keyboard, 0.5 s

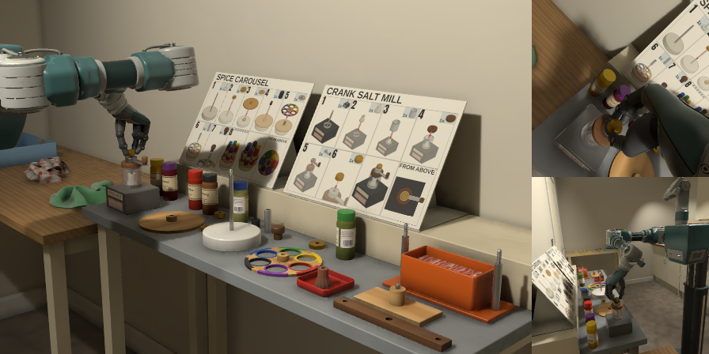R -371 402 1931, 0 100 -1, 61 1 79, 18, tips 15 27 124, 23 60 125, 6 60 125, -10 43 56, -22 42 51. Camera 569, 0 24 97, 100 0 0

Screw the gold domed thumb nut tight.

> e14 z2 thumb -1 -14 3 index 1 8 2 middle 0 5 2
